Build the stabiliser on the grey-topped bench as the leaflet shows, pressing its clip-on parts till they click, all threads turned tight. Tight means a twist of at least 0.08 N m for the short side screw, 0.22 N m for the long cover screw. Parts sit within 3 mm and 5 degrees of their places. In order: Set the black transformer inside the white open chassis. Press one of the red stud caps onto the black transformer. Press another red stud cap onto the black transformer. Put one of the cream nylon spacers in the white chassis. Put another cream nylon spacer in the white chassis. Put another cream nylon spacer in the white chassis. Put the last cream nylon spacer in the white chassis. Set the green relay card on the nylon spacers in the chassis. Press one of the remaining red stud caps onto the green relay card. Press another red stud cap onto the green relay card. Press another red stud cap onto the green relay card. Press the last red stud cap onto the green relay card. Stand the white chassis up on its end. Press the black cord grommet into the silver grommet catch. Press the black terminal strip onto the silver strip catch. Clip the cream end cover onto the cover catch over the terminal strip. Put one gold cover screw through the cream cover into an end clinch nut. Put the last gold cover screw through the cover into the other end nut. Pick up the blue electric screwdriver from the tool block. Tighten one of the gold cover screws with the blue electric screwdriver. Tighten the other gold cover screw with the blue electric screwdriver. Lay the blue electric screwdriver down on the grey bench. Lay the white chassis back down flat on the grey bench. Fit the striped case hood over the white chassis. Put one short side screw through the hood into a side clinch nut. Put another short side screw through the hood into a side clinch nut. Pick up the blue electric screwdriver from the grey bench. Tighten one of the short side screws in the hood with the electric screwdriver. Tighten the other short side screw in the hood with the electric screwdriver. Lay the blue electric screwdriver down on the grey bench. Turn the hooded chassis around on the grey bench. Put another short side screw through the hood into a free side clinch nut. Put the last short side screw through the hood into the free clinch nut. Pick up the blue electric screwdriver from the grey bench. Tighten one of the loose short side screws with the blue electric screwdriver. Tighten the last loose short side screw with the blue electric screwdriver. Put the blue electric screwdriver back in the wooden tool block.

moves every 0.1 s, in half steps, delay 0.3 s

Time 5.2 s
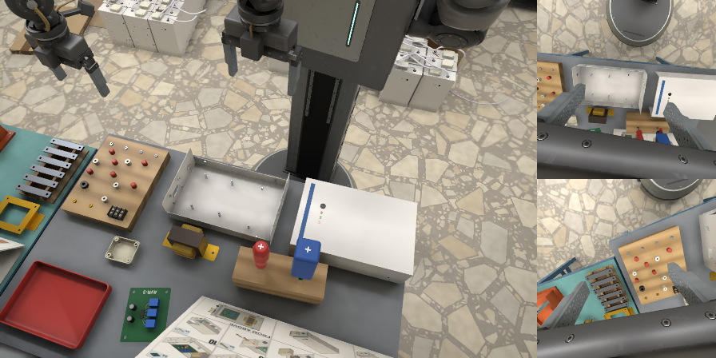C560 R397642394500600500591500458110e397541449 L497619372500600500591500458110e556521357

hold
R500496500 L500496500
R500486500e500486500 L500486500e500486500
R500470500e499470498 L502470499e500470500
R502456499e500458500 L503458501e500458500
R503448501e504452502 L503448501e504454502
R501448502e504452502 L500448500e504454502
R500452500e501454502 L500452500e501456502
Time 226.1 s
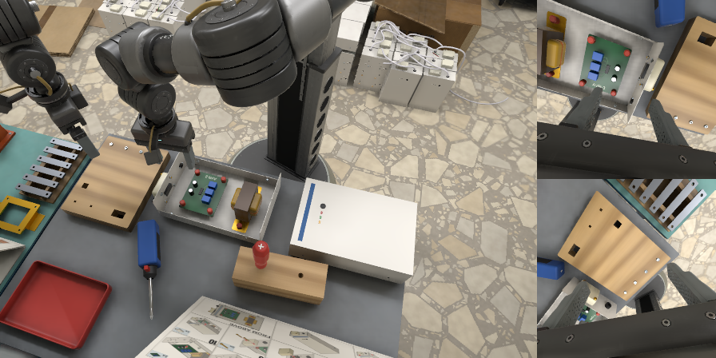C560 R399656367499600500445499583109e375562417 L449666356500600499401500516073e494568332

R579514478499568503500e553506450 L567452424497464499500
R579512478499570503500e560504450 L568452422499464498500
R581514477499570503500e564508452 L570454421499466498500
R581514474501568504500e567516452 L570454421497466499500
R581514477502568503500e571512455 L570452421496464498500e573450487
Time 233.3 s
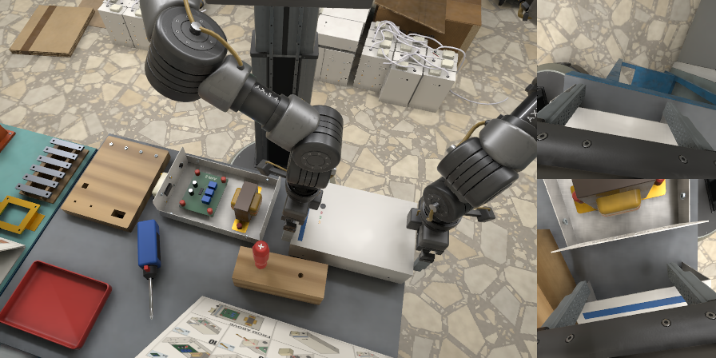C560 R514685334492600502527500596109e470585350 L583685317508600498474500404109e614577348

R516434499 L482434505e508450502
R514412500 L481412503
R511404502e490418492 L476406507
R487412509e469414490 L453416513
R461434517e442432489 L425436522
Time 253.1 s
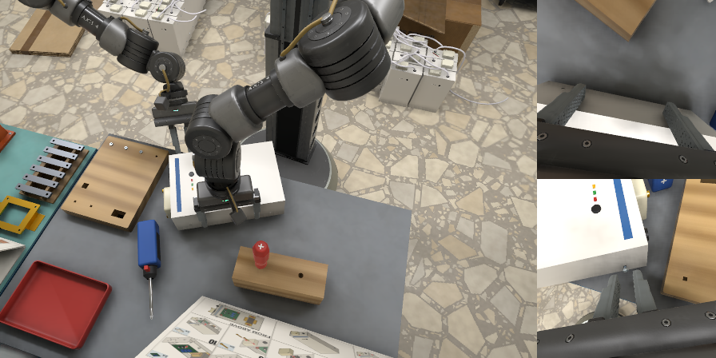C560 R445687380511575435401500483020e375611439 L478686332502599490401500483109e526580347

R471500503526548456500
R469504501525550454500
R471502503525550454500
R472500505525550454500
R472500502525550454500
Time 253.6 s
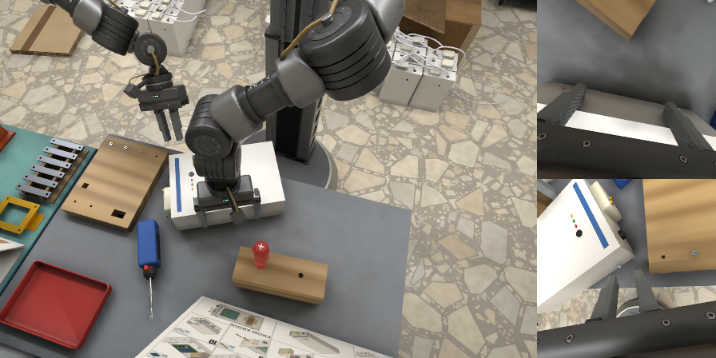C560 R439680383515581444406530518024e369598440 L478686332502599490401500483109e526580347

R474500501525548454500
R474500501525548454500e485484527
R472500502525550454500
R472498502525550454500
R474498501525550454500
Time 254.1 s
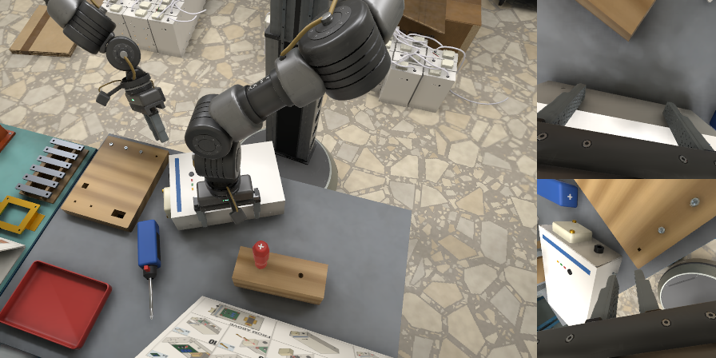C560 R432680384527584453443553563024e364594446 L478686332502599489401500483109e526580347

R474498498525548454500
R473498499525548454500
R473498499523548455500
R472496497523550455500
R473498499525550454500
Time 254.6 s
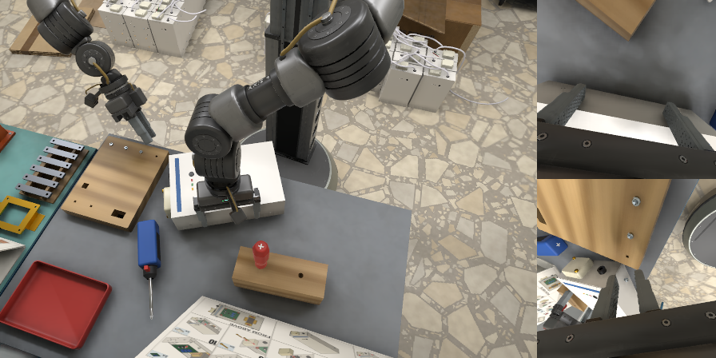C560 R424679384541580457501546589024e361592454 L478686332502599489401500483109e526580347

R473498496523548455500e496506527
R474508498521544459500
R479518497519538463500
R486532497512526475500
R494538499505512489500
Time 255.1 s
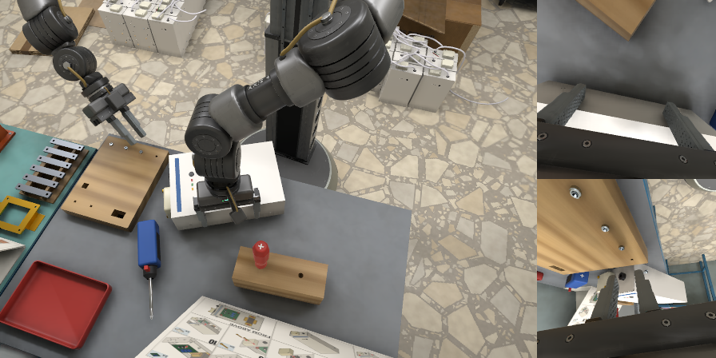C560 R417679383552571453553516583024e359594463 L478686332502599489401500483109e526580347

R500526500
R500508500
hold
hold
R510512493500502500500
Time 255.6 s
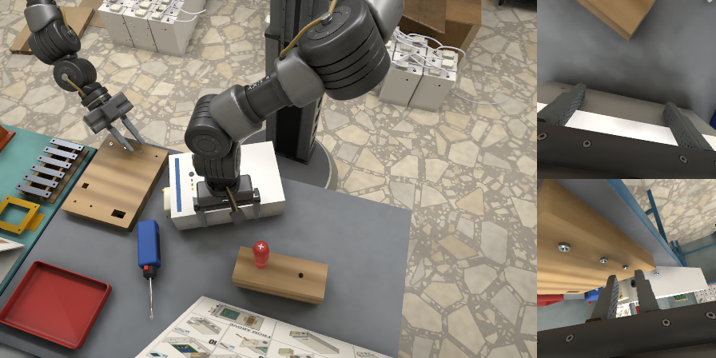C560 R415686383555567450567500574024e361600465 L478686332502599489401500483109e526580347

R517520486
R515516490
R507506496
R500502500
hold
R500500500500500500476
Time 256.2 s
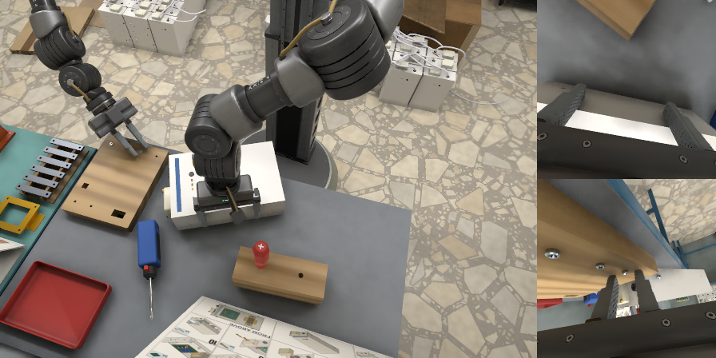C560 R417689381555567450567500574024e362603463 L478686332502599490401500483109e526580347

hold
hold
hold
hold
hold
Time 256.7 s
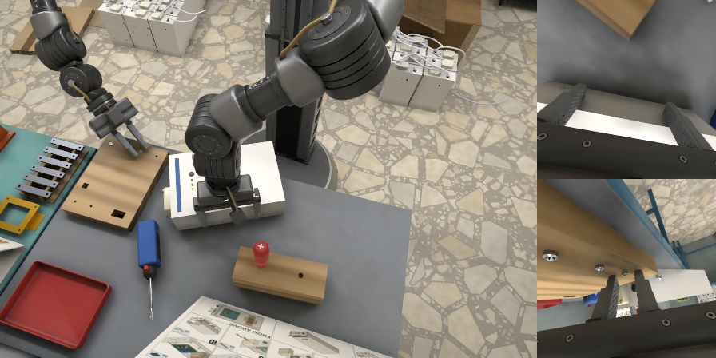C560 R417689381555567450567500574017e362603463 L478686332502599489401500483109e526580347

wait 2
R500472500
R504446502499498503500
R526446506490484514500
R554464512479468526500
R571484515471458536500e502492477
